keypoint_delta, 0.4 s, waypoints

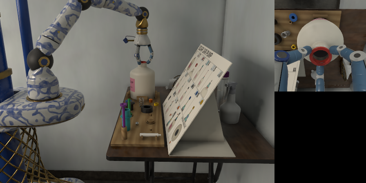R 24 258 1429, 0 100 1, 54 -1 84, 43, tips 0 -28 146, 25 15 146, -27 15 147. Base. Camera 476, 0 29 96, 100 1 0

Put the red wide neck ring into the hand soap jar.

R500501500496500494504500506t500496500i503502500m496502500 B500500500
